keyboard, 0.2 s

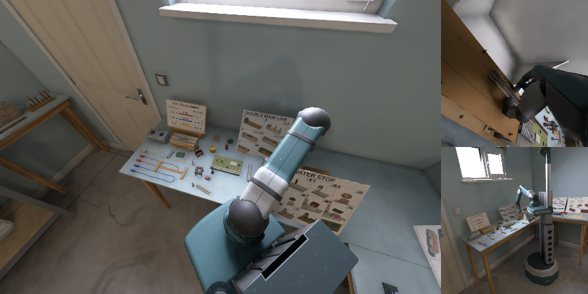R 367 778 450, -27 96 10, -35 0 -94, 9, tips 21 29 106, 18 62 108, 6 45 63. Base. Camera 858, 0 78 63, 100 0 0

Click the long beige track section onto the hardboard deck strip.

> a1 x9 thumb 0 1 -1
